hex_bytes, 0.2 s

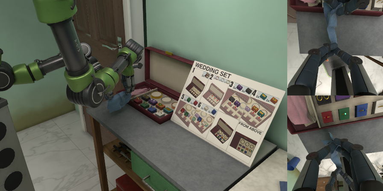R -99 596 1165, 0 100 -1, 56 -1 -83, 0, tips 0 -6 146, 12 5 147, -12 6 148. L -182 592 1101, 24 95 17, 59 0 -81, 0, tips 0 2 145, 12 -2 146, -12 -9 147. Camera 1514, -2 47 88, 100 4 0

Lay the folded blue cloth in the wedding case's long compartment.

81B7157D17F782D805FFF80080080080080080080080080082E7167D480282B803FFF800800800800800800800800800
